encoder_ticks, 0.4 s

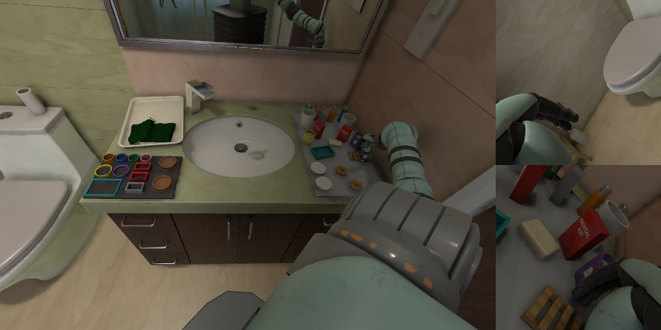R joints -13 49 56 58 67 -66 4, 161 -814 30, 0 0 -100, 62 -79 0, 52, tips 13 7 105, 18 71 106, 4 72 105. L joints 119 77 -146 135 -164 69 -67, 399 327 138, 0 0 -100, -87 -50 0, 81, tips 13 10 103, 18 -89 104, 3 -90 105. Torso joints 275. Base. Head -46 45. Camera 95 -60 601, 42 -51 -75, -72 -69 7
1899,2601,2682,2712,2812,1302,2098,52,13,7,105,18,71,106,4,72,105,3405,2923,383,3587,181,2830,1283,81,13,10,103,18,-89,104,3,-90,105,275,0,0,2048,1522,2559

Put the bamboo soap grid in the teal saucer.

1908,2597,2676,2692,2806,1322,2079,31,13,18,105,18,61,106,4,62,105,3405,2923,383,3587,181,2830,1283,81,13,10,103,18,-89,104,3,-90,105,275,0,0,2048,1523,2559
